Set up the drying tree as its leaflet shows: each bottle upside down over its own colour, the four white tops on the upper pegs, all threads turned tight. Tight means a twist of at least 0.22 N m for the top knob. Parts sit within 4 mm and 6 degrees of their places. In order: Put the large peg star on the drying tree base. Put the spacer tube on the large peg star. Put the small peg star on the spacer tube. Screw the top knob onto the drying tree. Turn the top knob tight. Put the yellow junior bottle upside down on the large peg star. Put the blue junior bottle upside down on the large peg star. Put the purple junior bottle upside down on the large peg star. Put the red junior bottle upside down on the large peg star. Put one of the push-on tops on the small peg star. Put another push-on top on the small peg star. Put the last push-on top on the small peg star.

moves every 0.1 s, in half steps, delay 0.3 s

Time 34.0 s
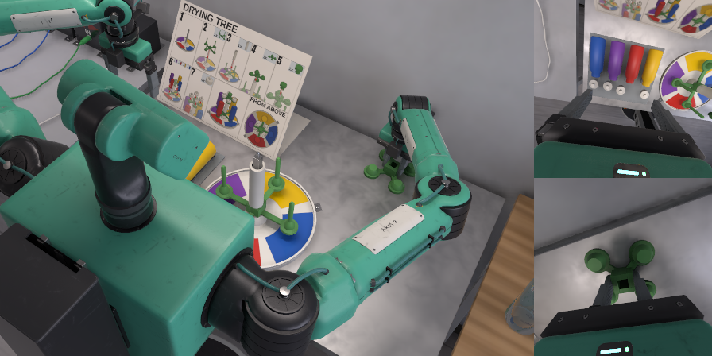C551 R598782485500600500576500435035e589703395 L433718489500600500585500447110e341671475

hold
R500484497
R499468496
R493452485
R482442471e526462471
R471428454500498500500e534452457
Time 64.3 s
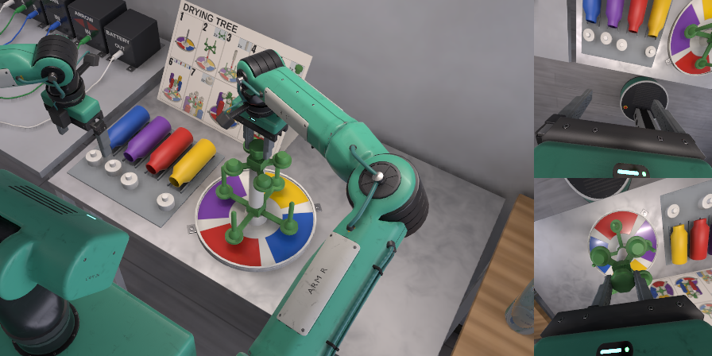C551 R505720445499600500434499575038e549652363 L413718444500600500585500448110e322672429

R503500496498608497500
R503500496498608497500
R503500496499608498500
R503500496499606498500
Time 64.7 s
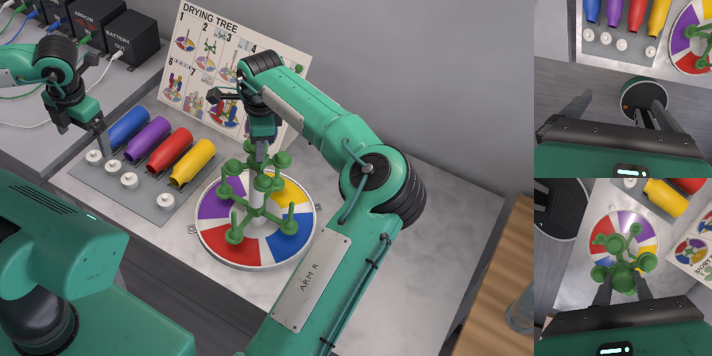C551 R505720445499600500499500600038e546648363 L413718444500600500585500448110e322672429

R503500496499570498500
R503498496500530500500
R503498496500506500500
hold
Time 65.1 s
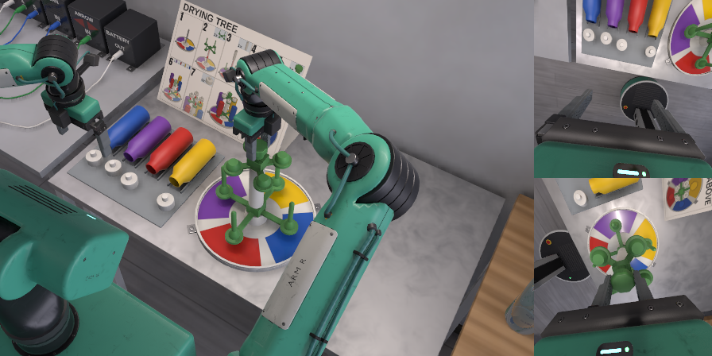C551 R505720444500600499568501573038e542642362 L413718444500600500585500448110e322672429

R503498496500500500513
hold
hold
hold
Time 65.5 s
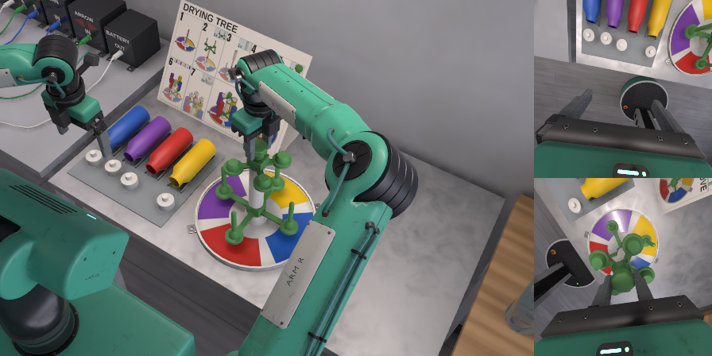C551 R505720444500600499573501568040e541641362 L413718444500600500585500448110e322672429

R501498497500496500500
R501498497500464500500
R501498497498424501500
R500500496499400503500
R500500496501394502500
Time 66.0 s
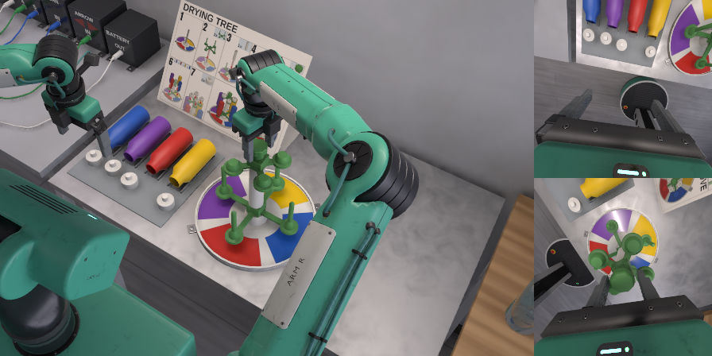C551 R506720444500600499572501569051e541641362 L413718444500600500585500448110e322672429

R501498497501394502500
R501498497500396500500
R499498498500396500500e508524507
R498498497499394503500
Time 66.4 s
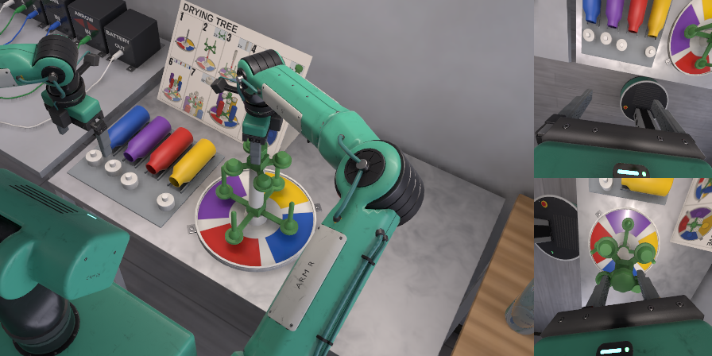C551 R506720444499600499514501599051e545646363 L413718444500600500585500448110e322672429

R501498497499394503500
R501500497501394502500
R501498497501396502500
R500498496500394500500
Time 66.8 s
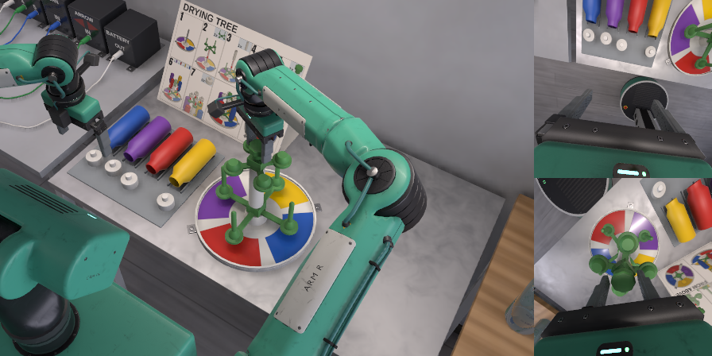C551 R505720444500600499433501574051e549653364 L413718444500600500585500448110e322672429

R501498497500396500500e503518505
R499498498499396503500
R499498498499396503500
R500500496501394502500
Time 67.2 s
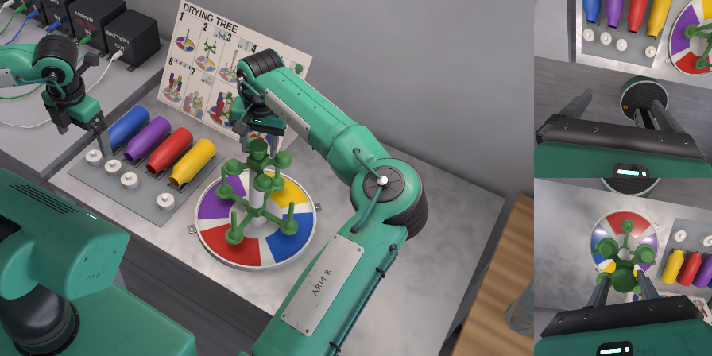C551 R506720444500600499401500514051e551657364 L413718444500600500585500448110e322672429

R501498497501394502500
R501498497500394500500
R501498497500396500500
R500498496498394501500e501514502
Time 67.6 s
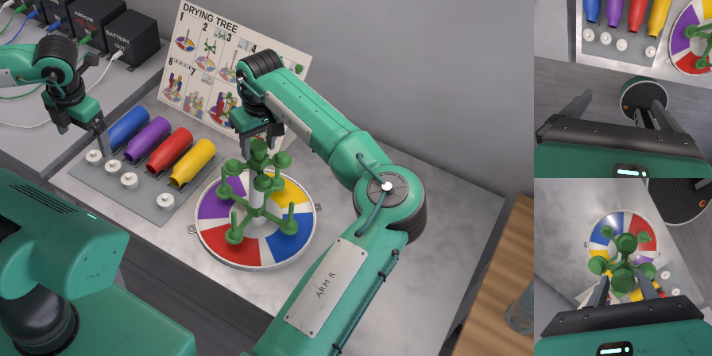C551 R505720444500600499419499441051e552661364 L413718444500600500585500448110e322672429

R501500497499394503500
R501498497499394503500
R501498497501394502500
R501498497500396500500
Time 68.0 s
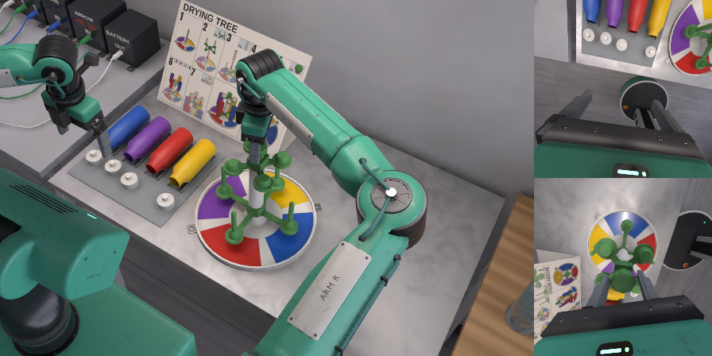C551 R506720444500600499485499401051e553664365 L413718444500600500585500448110e322672429

R500498496500396500500
R498498497498394501500
R501498497498394501500
R501498497501398502500e499508503
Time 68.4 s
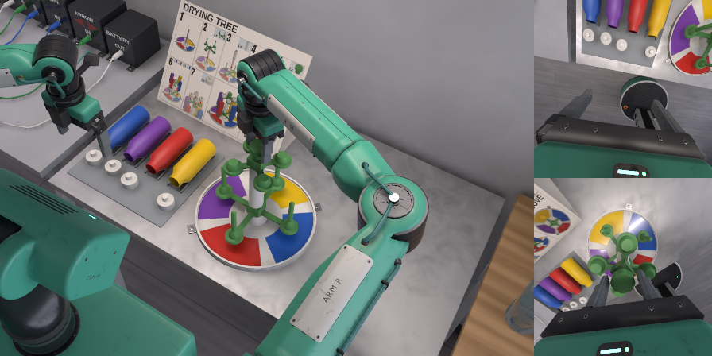C551 R506720444499600499567500426051e554669365 L413718444500600500585500448110e322672429

R501500497501430502500
R501498497500472500500
hold
R500498496500500500460
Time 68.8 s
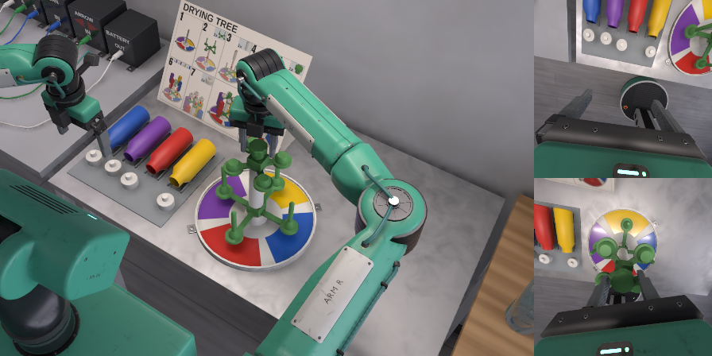C551 R506720444499600499599501485051e554670366 L413718444500600500585500448110e322672429

R500498496500500500460
R501498497500500500460
R501498497500500500490
R501498497500504500490
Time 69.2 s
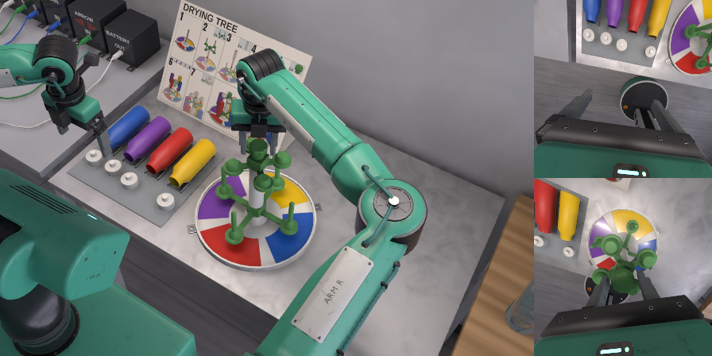C551 R506720444499600499600501498039e554670366 L413718444500600500585500448110e322672429

R501498497500536500490
R501498497502578499500
R501498497502600499500
R501498497501604497500
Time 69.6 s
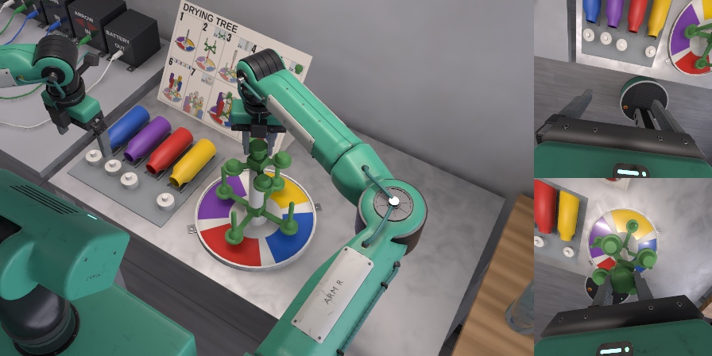C551 R506720444499600499600501493038e554670366 L413718444500600500585500448110e322672429

R501498497501604497500e494486501
R501498497501606497500
R501498497499606498500
R501498497499606498500
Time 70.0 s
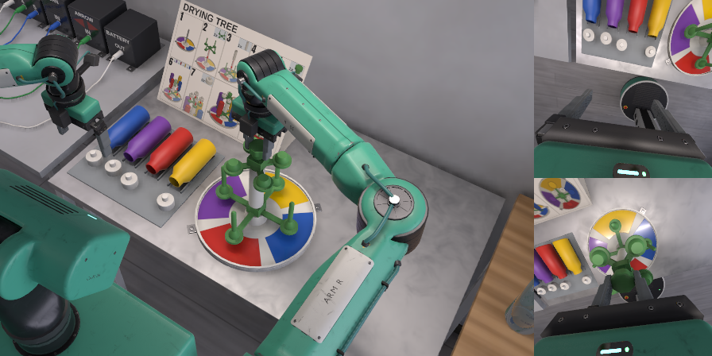C551 R505720444499600499571500429038e554669365 L413718444500600500585500448110e322672429

R501498497499606498500e491482500
R503498496499606498500
R503498496499606498500
R503498496499604498500
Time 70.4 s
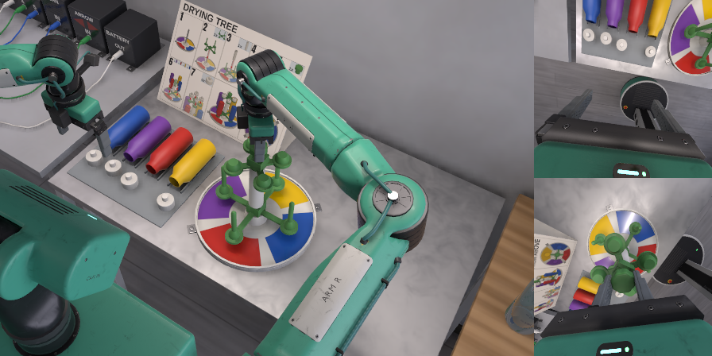C551 R505720444499600500499500400038e554666365 L413718444500600500585500448110e322672429

R503498496499604498500
R503498496499606498500e489480501
R503498496501606497500
R503498496501604497500
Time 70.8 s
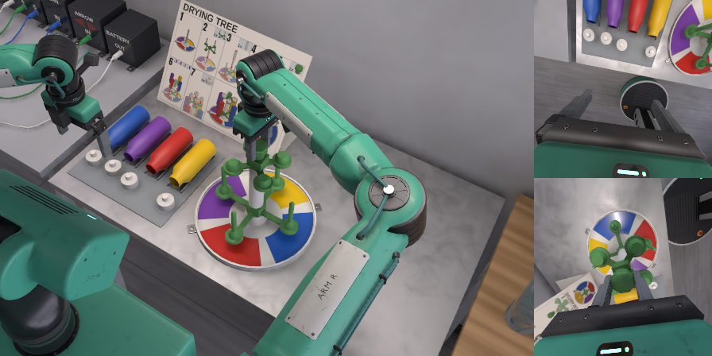C551 R505721445500600499423499437038e552661364 L413718444500600500585500448110e322672429

R503498496501604497500
R503498496501606497500
R503498496500606496500
R503498496500606496500e480474502
